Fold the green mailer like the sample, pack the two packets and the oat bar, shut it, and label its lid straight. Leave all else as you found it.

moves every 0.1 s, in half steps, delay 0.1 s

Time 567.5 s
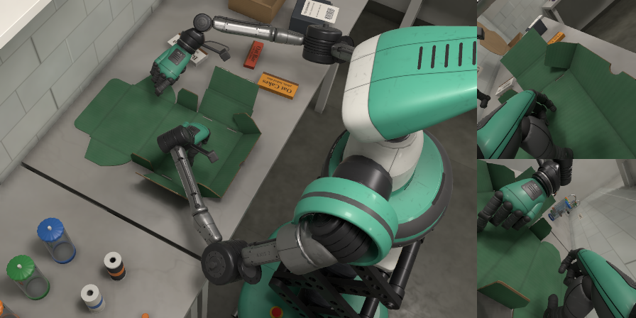C559 R466810491464593494451476416025t516519606i516574608m506544574r490540566l478539560e573768501 L493829450499600500455499411048t514497625i514411625m506457573r490459564l478460559e512788354

hold
R497526504
R496550502
R496566502e492514484
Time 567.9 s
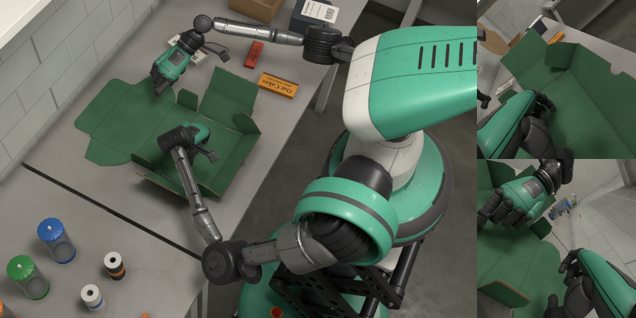C559 R466811491464593494451476416025t516519606i516574608m506544574r490540566l478539560e573768501 L493829450498600500455500411048t514497625i514412625m506457573r490459564l478460559e512788354

R498558501e494512487
R513528496e518512505
R528496484e543512524
R536472483
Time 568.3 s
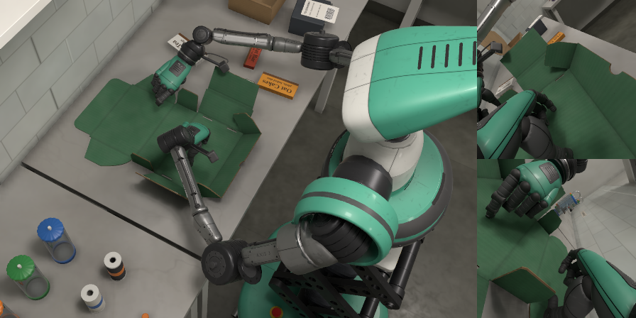C559 R466821491464593494451476416025t516519606i516574608m506544574r490540566l478539560e573771499 L493829450499600500455500411048t514497625i514411625m506457573r490459564l478460559e512788354

R538470482t502500500
R537470480
R540474476
R542480473t505500501
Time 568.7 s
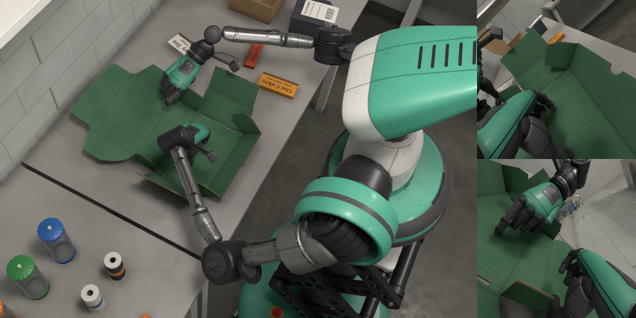C559 R473815487463593495452476416024t513520606i516574608m506544574r490540566l478539560e583772505 L493829450499600500455500411048t515497625i514412625m506457573r490459564l478460559e512788354

R545486469t506499501
R547494468
R547502468t507499501
R545512469
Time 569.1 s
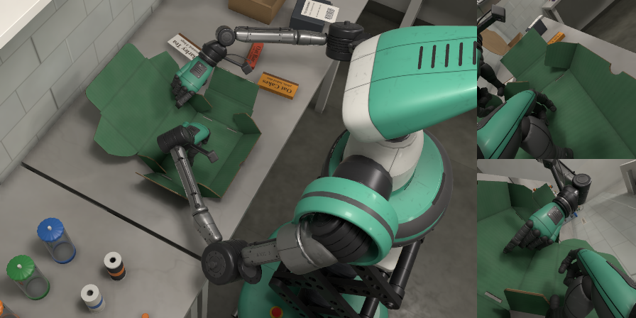C559 R482810481463593495452476416024t514520606i516574608m506544574r490540566l478539560e592772509 L493829450499600500455500411048t514497625i514412625m506457573r490459564l478460559e512788354

R543520470t507499500e544500512
R543528475
R539532479 L501522497
R525526488t503499501 L502488504493502499500
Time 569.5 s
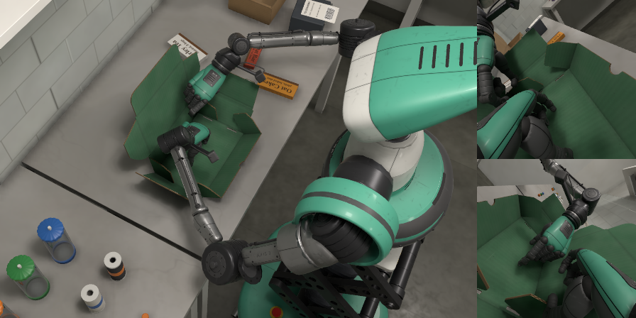C559 R491812475463593495451476416024t518520606i516574608m506544574r490540566l478539560e600771512 L493829450498600500455499411048t514497625i514412625m506457573r490459564l478460559e512788354

Rl500500499 L503448507497502499500
Rt503498501 L507410501502502499500t500501499i501498500m500500501r500500502l501500501
L515400481502502499500t500501500
Rt502497502i500501500l501500500 L527404460t500501500m500500501l500501501
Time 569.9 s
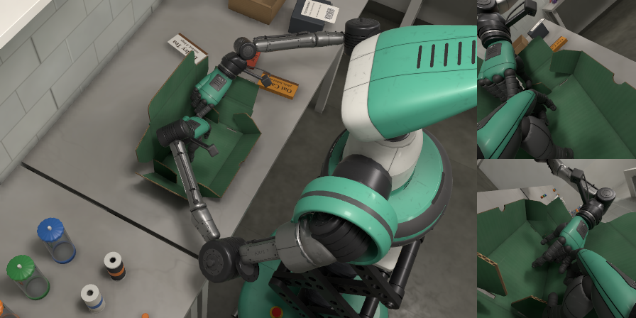C559 R494813474463593495452476416023t518521606i516574607m506544574r490540566l479539560e603772513 L493821450500600500454500411050t515498625i515409625m506457573r490460565l479460559e510786354

Rt502497502 L525418441498502501500
Rt502496502 L518438422497500504500
Rt502496502 L507456410495500507500
L502470399491500509500
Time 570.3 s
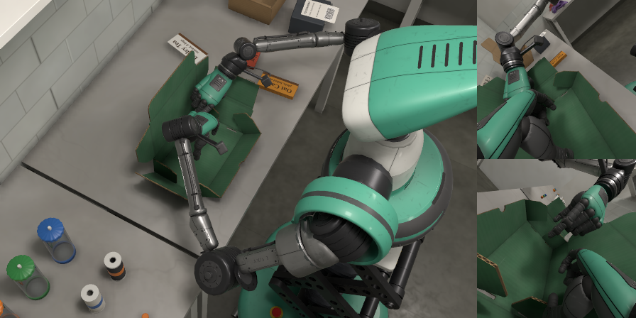C559 R494813473464593495451477416024t517520606i516575608m506544574r490540566l479539559e603772512 L498803437497600500454499411051t515499624i515408625m506457574r490460566l478461560e508783342

L498478394490500511500
Rt502496502 L497482393490500511500
Rt501496502 L495484393490500511500
Rl499500500 L494484392490500511500
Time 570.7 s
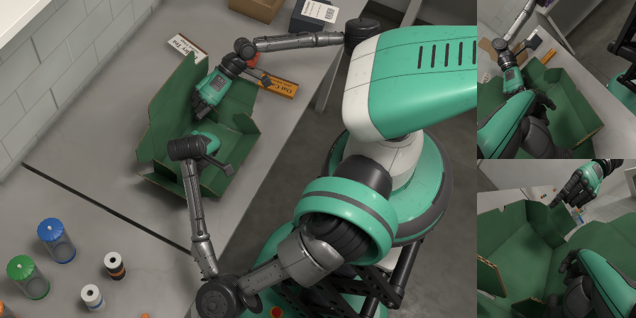C559 R494813473464593495451477416024t517520606i516575608m506544574r490540566l479539559e603771512 L498798419490599495454491412051t515499624i515408625m506457574r490460566l478461560e510780328

L495484398490500511500e528462411
L497490435493500508500e520474441
Rt502496501 L499496474
hold
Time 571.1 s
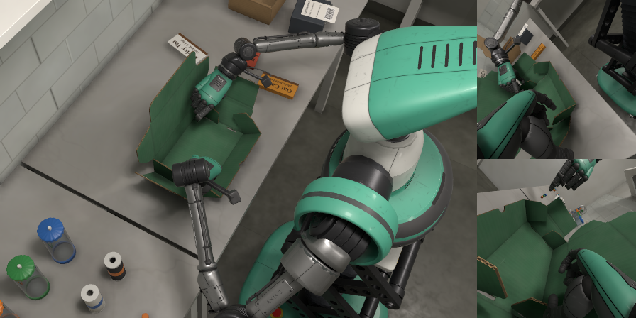C559 R494813473464593495451477416025t516519607i516575608m506544574r490540566l478539559e603772512 L497795400483598491455484412051t515499624i515408625m506457574r490460566l478461560e515773312

Rt503496501 L496500502
Rt503496501l501500500
Rt504496501 Lt505498501i500497500m500500501
Lt531480500i502488498m500501515r500501504l501500501
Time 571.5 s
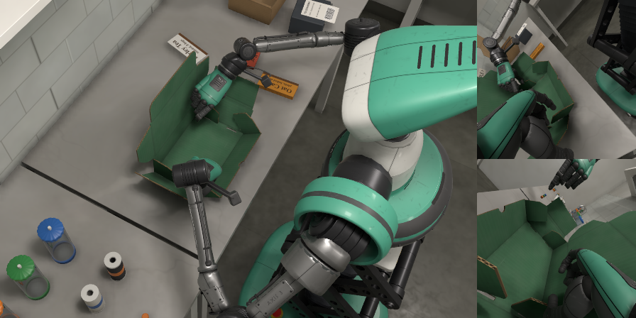C559 R494813473464593495451477416025t517519607i516575608m506544574r490540566l479539559e603772513 L497795400483598490455483412051t515499624i515408625m506457574r490460566l478461560e515773311

Lt553454487i506467487m498472545r498491534l500500514
Lt550431468i508459478m497419544r493449553l492477540
Lt517423454i509466477m499399513r493405531l481435536
Lt488440461i506481484m501425485r495412500l481419508
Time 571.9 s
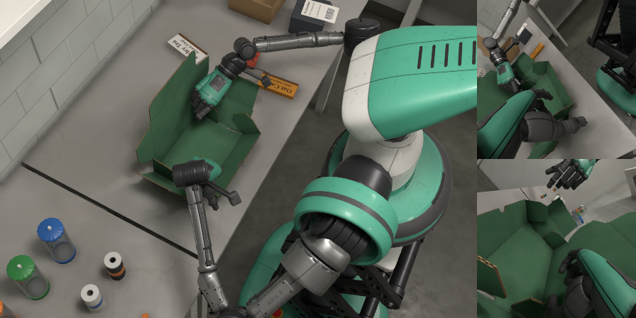C559 R494813473464593495451477416025t517519607i516575608m506544574r490540566l479539559e603772513 L497795400483598490455483412039t569456613i520376614m504427622r488449604l479460579e515773311

Rt504497500 Li504492492l488441485
Lt489489494i501500499m500492494l498478485
Li499517511m500508505r500501500
Lt502503503i497541514m500532513r501520509l502507505
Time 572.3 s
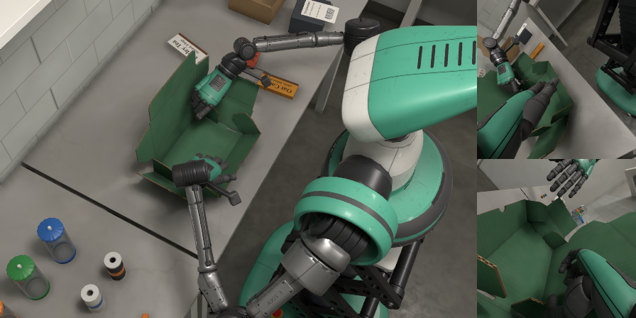C559 R494813473464593495451477416025t517519606i516575608m506544574r490540566l479539559e603772512 L497795400483598490455483412027t559397574i527358598m504352607r483362605l460380588e515773311

Rl499500501 Lt505505503i497549506m500551507r503542509l505527511
Lt502504504i498538496m500548497r503550499l507541506
Lt504504503i499520495r502537492l506540497
Lt502503502i500509497
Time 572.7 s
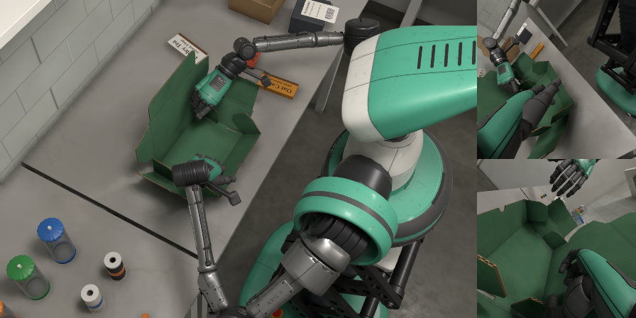C559 R494813474464593495451477416025t517519606i516575608m506544574r490540566l478539560e603772512 L497795400483598490455483412000t562402578i523410609m504404617r486404614l465408599e515773311

Li500504498m500504498
Lr500501499l501503498
Rt504497500l501500500 L494514505
L483538511
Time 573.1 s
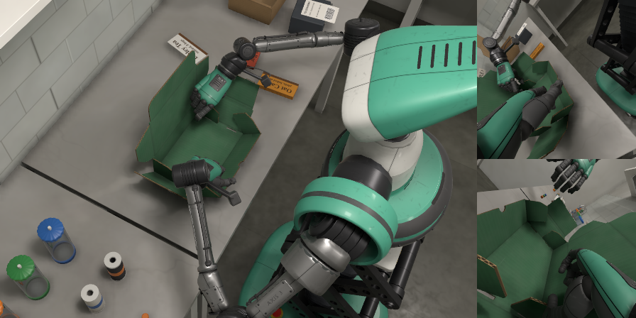C559 R494813474464593495451477416025t517519606i516575608m506544574r490540566l478539560e603772512 L497795400483598490455483412000t564404580i523419605m504415612r487422606l468430592e515773311

L482560513500502500500
Rl500500499 L488570508
L491558509
L484536512
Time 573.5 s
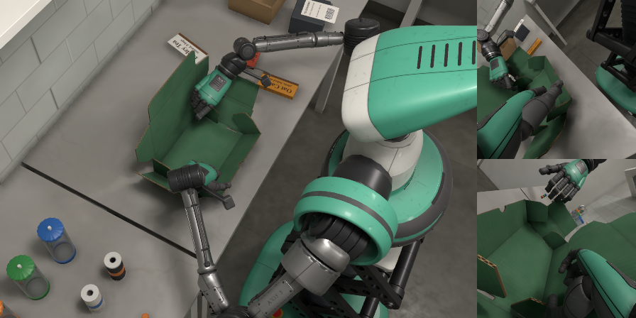C559 R494813473464593495451477416025t517519606i516575608m506544574r490540566l479539560e603772512 L494805401483598490455483413000t564404580i523419605m504415611r487422606l468431591e516776312

L476518518
L473512522
L471514523
L466520525
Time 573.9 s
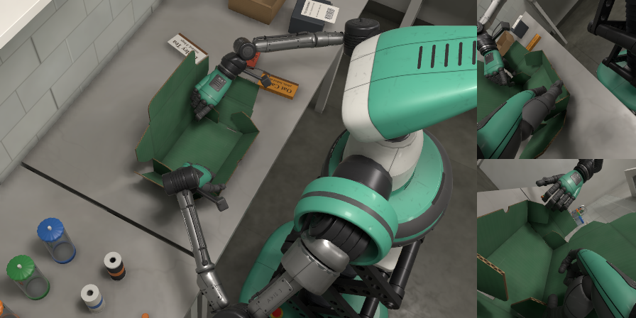C559 R494813473464593495452477416025t517519606i516575608m506544574r490540566l479539559e603772512 L491810404482598490454483413000t564404580i523419605m504418610r487422606l468431591e516778315

Rt504498500 L461528530497500499500m501497502
L459534531496500497500
L462538527493500495500m501495503
L465538524492500493500m501495504
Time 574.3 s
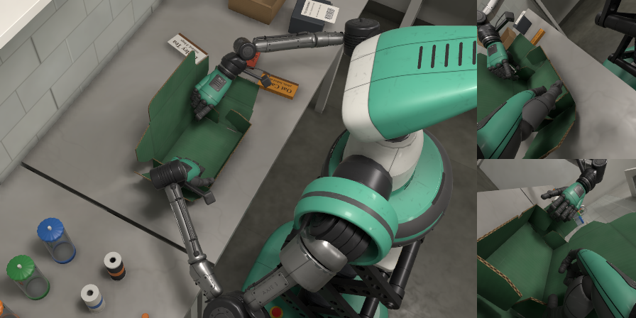C559 R494813473464593495452477416025t517519606i516575608m506544574r490540566l479539559e603772512 L483813410483598491455484412000t564404580i523419605m504419609r487422606l468431591e513780322

L466536521491502491500m502495503
Rl500500501 L468530516492502493500m502495502
L472526511
L483522506493500499500i500498504m500497501
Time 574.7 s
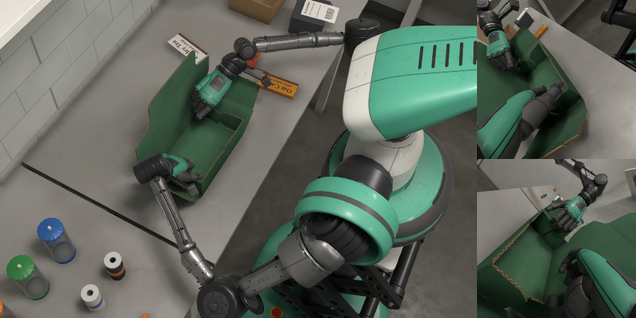C559 R494813473463593495452477416025t517519606i516575608m506544574r490540566l479539559e603772512 L477817414489599489453485413000t564404580i523421602m506415612r487422606l468431591e510781331

R499504503
R499484503 Lm499498501
R498474505497502499500l500500499
R495478504498502501500t499500500 Lr499499501
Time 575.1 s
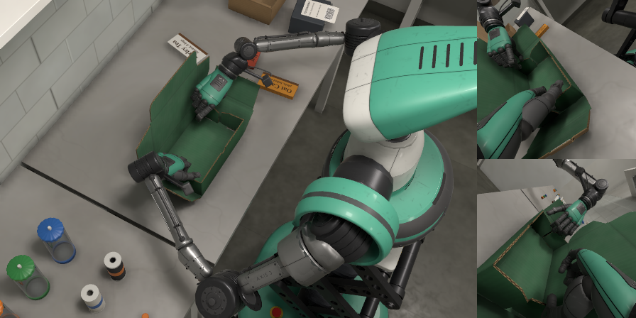C559 R495811474464593495451476416026t521518606i516575608m506544574r490540566l479539560e603771513 L476818415490599489452485413000t564404580i523421604m507415611r487423605l468431591e509781333

Rt497501500 Li501498502m498499501
Rt497501500
Rt497501500 Li501497502r499498501
Lm498499501
